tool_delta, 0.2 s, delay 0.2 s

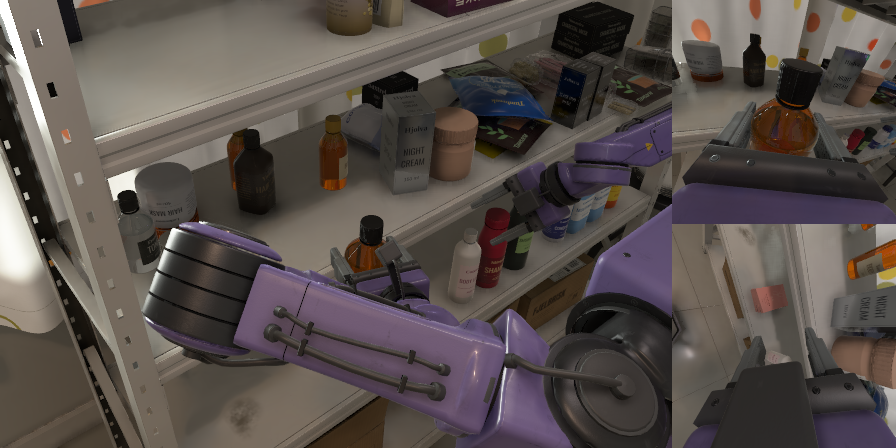R 261 651 831, -61 73 29, -46 -63 63, 58. L 43 603 690, -31 14 94, 95 0 31, 75. Camera 1605, 0 62 78, 100 0 0

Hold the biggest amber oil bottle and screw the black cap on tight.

R492501497496501500500 L531406532538500494490
